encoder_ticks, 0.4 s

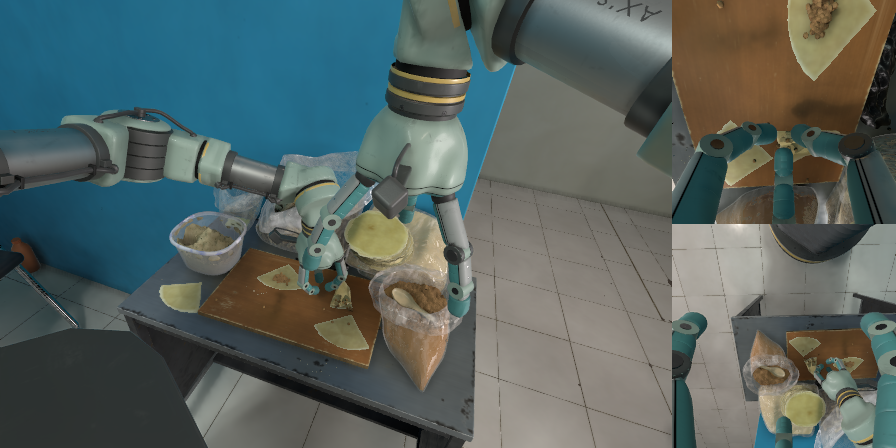R joints 99 5 -78 90 -126 128 131, 449 52 383, 0 0 -100, 0 100 0, 142, tips 0 -82 147, 71 41 147, -71 41 147. L joints 68 42 -87 81 -134 85 82, 565 294 72, 11 1 -99, 41 91 6, 16, tips 0 16 146, 14 -8 147, -14 -8 146. Torso joints 266. Camera 212 -116 616, 55 60 -58, 77 -64 7
3179,2102,1157,3070,609,3507,3540,142,0,-82,147,71,41,147,-71,41,147,2823,2529,1059,2970,521,3011,2985,16,0,16,146,14,-8,147,-14,-8,146,266

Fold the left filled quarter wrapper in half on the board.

3179,2103,1157,3071,609,3507,3540,142,0,-82,147,71,41,147,-71,41,147,2812,2653,1063,2977,602,3044,2895,16,0,16,146,14,-7,147,-14,-8,147,266
